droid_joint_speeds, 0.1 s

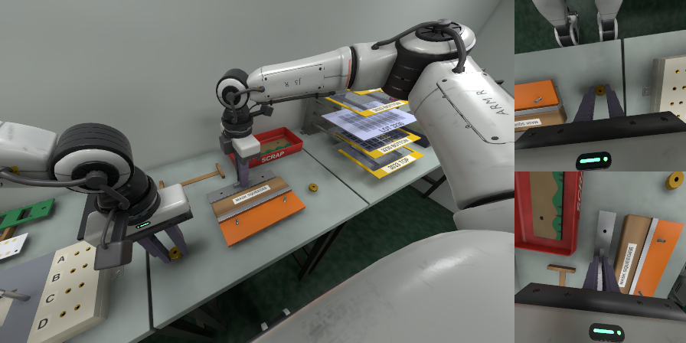R joints 110 32 -111 95 -74 79 -35, 480 -152 28, 0 0 -100, -100 -5 0, 9. L joints 123 19 -119 116 -67 64 86, 354 59 23, 0 0 -100, -4 100 0, 24. Torso joints 229. Base. Camera 144 -36 402, 65 -32 -69, -44 -90 0

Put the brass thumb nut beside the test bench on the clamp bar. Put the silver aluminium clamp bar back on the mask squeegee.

[0.18, 0.03, 0.13, -0.01, 0.16, 0.23, -0.02, 1.00, 0.15, 0.09, 0.17, -0.04, 0.22, 0.22, -0.11, 0.84, 0.000, 0.000, 0.000, 0.00]
